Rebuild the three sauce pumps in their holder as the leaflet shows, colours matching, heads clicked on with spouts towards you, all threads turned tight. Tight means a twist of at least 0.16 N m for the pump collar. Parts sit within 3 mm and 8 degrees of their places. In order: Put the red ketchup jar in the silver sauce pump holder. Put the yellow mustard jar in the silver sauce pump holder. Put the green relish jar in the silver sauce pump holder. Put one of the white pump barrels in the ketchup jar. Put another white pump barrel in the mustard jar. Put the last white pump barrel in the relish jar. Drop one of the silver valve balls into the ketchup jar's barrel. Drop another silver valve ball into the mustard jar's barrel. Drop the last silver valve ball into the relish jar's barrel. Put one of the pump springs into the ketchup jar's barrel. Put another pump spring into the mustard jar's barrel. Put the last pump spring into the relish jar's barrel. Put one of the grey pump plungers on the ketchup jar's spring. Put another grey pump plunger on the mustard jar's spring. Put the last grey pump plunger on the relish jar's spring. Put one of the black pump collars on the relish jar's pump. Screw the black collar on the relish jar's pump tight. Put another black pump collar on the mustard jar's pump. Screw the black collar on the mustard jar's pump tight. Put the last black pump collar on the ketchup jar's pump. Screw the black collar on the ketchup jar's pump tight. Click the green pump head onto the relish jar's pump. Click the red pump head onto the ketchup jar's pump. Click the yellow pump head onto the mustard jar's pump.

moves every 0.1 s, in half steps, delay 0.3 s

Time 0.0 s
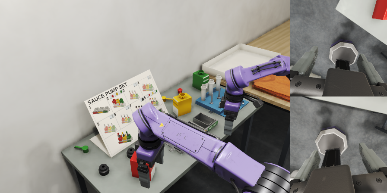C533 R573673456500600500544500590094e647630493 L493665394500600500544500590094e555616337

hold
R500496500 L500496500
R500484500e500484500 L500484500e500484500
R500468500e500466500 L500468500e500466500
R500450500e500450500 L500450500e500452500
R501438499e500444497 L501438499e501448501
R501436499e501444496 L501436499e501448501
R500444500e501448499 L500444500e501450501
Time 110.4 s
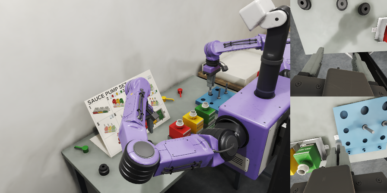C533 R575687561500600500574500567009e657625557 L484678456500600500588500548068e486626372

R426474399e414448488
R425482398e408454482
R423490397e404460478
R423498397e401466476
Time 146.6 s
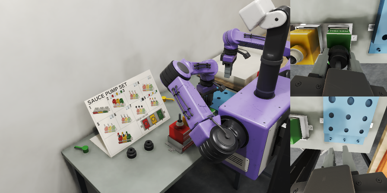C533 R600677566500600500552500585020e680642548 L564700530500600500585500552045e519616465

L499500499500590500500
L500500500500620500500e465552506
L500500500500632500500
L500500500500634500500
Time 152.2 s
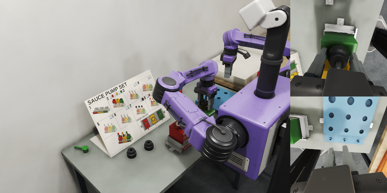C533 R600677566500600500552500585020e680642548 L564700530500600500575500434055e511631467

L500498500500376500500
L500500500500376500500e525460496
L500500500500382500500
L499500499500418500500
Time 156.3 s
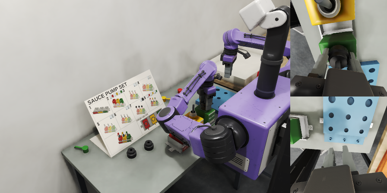C533 R600677566500600500552500585020e680641548 L564700530500600500462500592045e513669467

L501500499500500500509
hold
hold
L500500500500476500500
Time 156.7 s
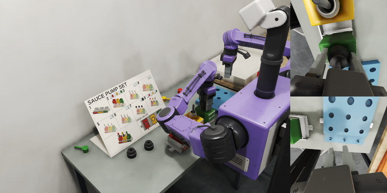C533 R600677566500600500552500585020e680641548 L564700530500600500462500592055e513669467

L500500500500434500500e490478502
L497500500500398500500e485466502
L499498499500378500500e485462502
L499500499500374500500
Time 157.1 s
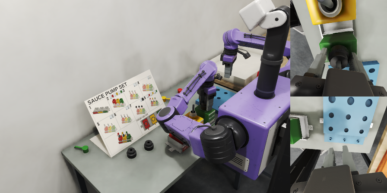C533 R600677566500600500552500585020e680641548 L564701530500600500449500586054e513667467

L500500500500372500500e486456501
L500500500500372500500
L500498500500372500500e492458500
L500498500500372500500
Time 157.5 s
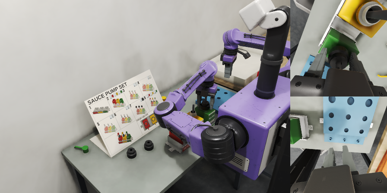C533 R600677566500600500552500585020e680641548 L564701530500600500404500527054e510660467

L500498500500372500500e494458500
L500500500500372500500
L500500500500372500500e499458501
L497498500500372500500
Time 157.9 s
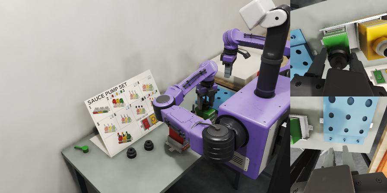C533 R600677566500600500552500585020e680641548 L564701530500600500413500450054e508652468

L499500499500372500500e500454497
L499500499500372500500
L500500500500372500500e505454497
L500498500500372500500
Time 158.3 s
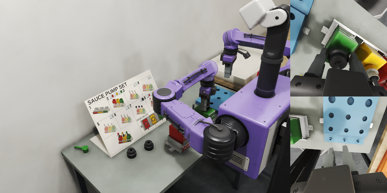C533 R600677566500600500552500585020e680641548 L564701530500600500475500403054e508643467

L501498499500374500500e510458498
L500498500500374500500
L500498500500374500500e515456498
L500500500500372500500
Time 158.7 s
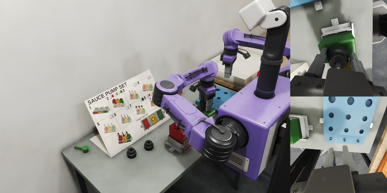C533 R600677566500600500552500585020e680641548 L564701530500600500542500409054e509637467

L500500500500372500500e520454496
L500500500500372500500
L500498500500372500500e525456496
L500498500500396500500
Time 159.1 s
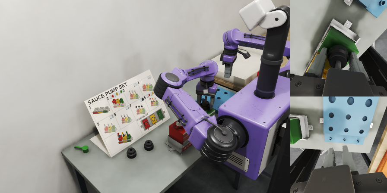C533 R600677566500600500552500585020e680641548 L564701530500600500597500475054e513626467

L500498500500438500500
hold
hold
L499500499500500500487
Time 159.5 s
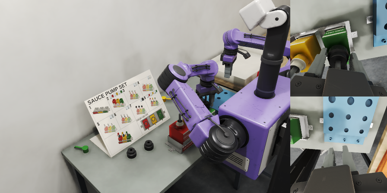C533 R600677566500600500552500585020e680641548 L564700530500600500593501536054e516620466

hold
hold
L500500500
L500500500500524500500
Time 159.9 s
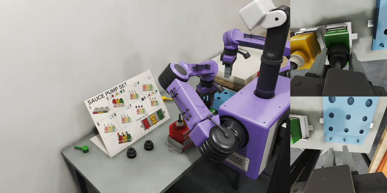C533 R600677566500600500552500585020e680641548 L564700530500600500591500541045e517619466

L500500500500566500494e482528502
L500500500500604500500
L500502500500622500500e472550504
L500502500500628500500
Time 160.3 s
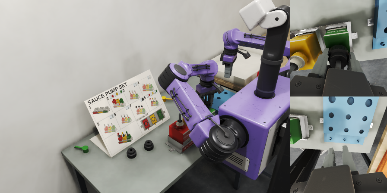C533 R600677566500600500552500585020e680641548 L564700530500600500596500527045e516620466

L500502500500628500500e476552503
L500502500500630500500
L500502500499628499500e482554502
L500502500499630499500
